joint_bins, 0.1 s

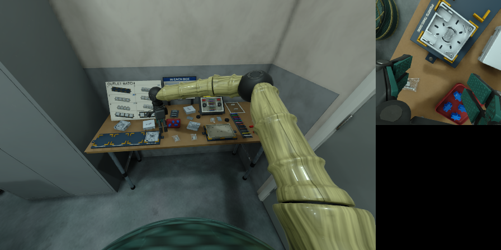R joints 105 8 68 82 108 73 -42, 776 160 883, -1 1 -100, 94 34 0, 96. Torso joints 577. Base. Camera 135 -2 1435, 76 -2 -65, -2 -100 0

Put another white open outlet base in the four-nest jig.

127 133 129 128 127 129 110 219 128 128 128 128
